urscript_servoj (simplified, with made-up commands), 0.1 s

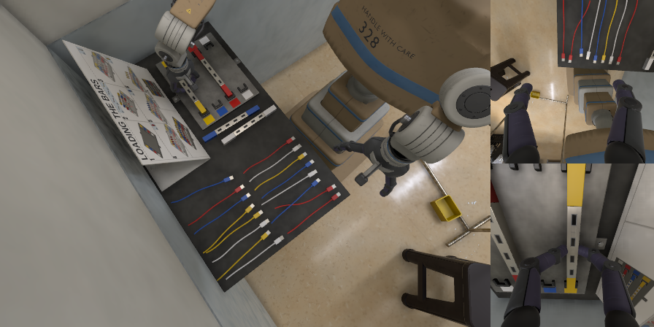R joints 99 26 -127 49 -70 22 121, 504 -411 32, -1 -9 -100, 99 -11 0, 11, tips 0 -14 145, 0 14 146. L joints 139 17 -115 102 -71 41 -97, 374 167 250, 0 0 -100, 0 -100 0, 126, tips 0 75 146, 0 -74 147. Torso joints 437. Base. Camera 675 87 860, -17 -18 -97, -75 66 0
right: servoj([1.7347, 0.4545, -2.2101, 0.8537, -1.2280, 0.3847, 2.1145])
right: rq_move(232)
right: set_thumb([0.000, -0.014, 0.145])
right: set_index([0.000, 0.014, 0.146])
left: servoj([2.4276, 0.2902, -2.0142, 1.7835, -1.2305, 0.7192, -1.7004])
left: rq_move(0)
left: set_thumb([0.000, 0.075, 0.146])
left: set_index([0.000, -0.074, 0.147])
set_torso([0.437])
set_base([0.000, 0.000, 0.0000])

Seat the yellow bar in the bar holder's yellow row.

right: servoj([1.7312, 0.4571, -2.2064, 0.8585, -1.2257, 0.3789, 2.1168])
right: rq_move(255)
right: set_thumb([0.000, 0.010, 0.132])
right: set_index([0.000, -0.022, 0.124])
left: servoj([2.4276, 0.2906, -2.0138, 1.7844, -1.2304, 0.7189, -1.6997])
set_base([0.000, 0.000, -0.0001])
